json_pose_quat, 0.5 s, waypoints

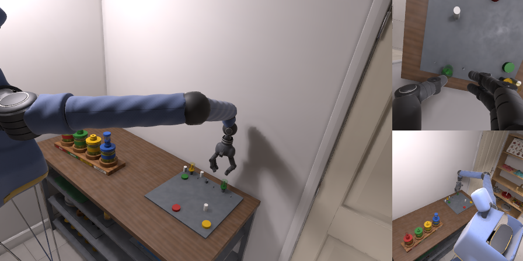R 790 -722 154, -1 3 -100, 1 100 3, 45, tips 0 -34 176, 15 33 178, -15 33 178. Base. Camera -346 -1066 951, 82 38 -44, 46 -88 10
{"arm": {"position": [0.790, -0.722, 0.154], "rotation": [0.004, -0.003, -1.000, -0.014], "gripper": 0.045, "thumb": [0.000, -0.034, 0.176], "index": [0.015, 0.033, 0.178], "middle": [-0.015, 0.033, 0.178]}, "base": [0.000, 0.000, 0.000]}

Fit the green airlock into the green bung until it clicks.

{"arm": {"position": [0.795, -0.756, 0.121], "rotation": [0.002, -0.003, -1.000, -0.009], "thumb": [0.000, -0.034, 0.177]}, "base": [0.000, 0.000, -0.001]}
